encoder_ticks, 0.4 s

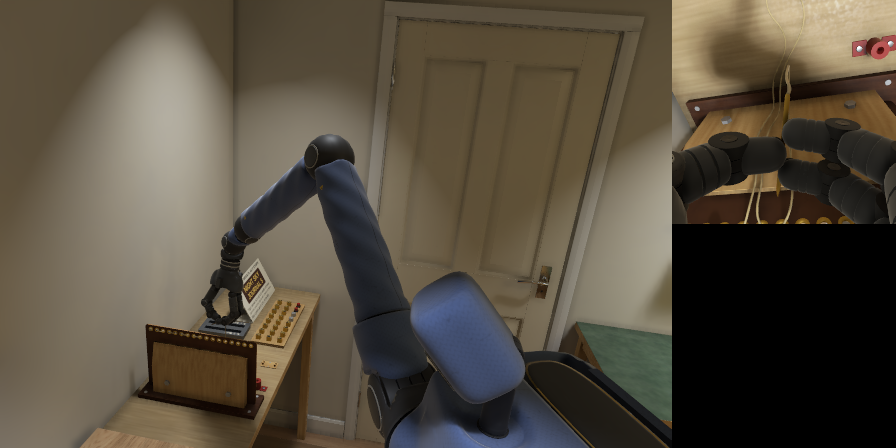R joints -9 136 -62 93 4 49 -28, 399 -948 225, 18 16 -97, -78 62 -4, 0, tips 0 -10 159, 15 8 160, -15 7 160. Torso joints 645. Base. Camera 442 475 1073, -26 -91 -33, -97 25 7
1949,3600,1346,3104,2089,2601,1728,0,0,-10,159,15,8,160,-15,7,160,645,0,0,2048

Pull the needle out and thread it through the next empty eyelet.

1861,3632,1380,3127,2125,2610,1628,0,0,-8,157,15,6,159,-15,5,159,646,0,0,2048
